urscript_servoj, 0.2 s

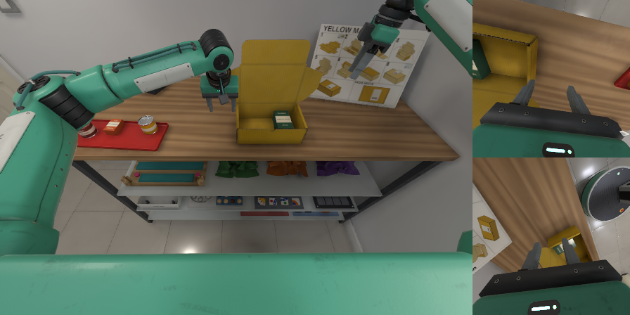R joints 96 49 -73 75 96 -109 -41, 667 -374 1101, 0 14 -99, -94 34 5, 44. L joints 90 23 -81 94 76 -94 70, 642 45 985, 26 1 -97, 0 100 0, 68. Torso joints 571. Base. Head 0 52. Camera 131 -2 1355, 61 0 -79, -1 -100 0
servoj([1.6835, 0.8473, -1.2674, 1.3072, 1.6716, -1.8941, -0.7124]) # right
rq_move(153) # right
servoj([1.5667, 0.3950, -1.4184, 1.6407, 1.3204, -1.6352, 1.2220]) # left
rq_move(98) # left
set_torso([0.571])
set_base([0.000, 0.000, 0.0000])
set_head([-0.0061, 0.9076])

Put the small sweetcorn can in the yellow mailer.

servoj([1.6844, 0.8473, -1.2672, 1.3064, 1.6717, -1.8948, -0.7132]) # right
servoj([1.5537, 0.5500, -1.3989, 1.7292, 1.3352, -1.6366, 1.1553]) # left
set_base([0.000, 0.000, -0.0002])
set_head([-0.0075, 0.9074])
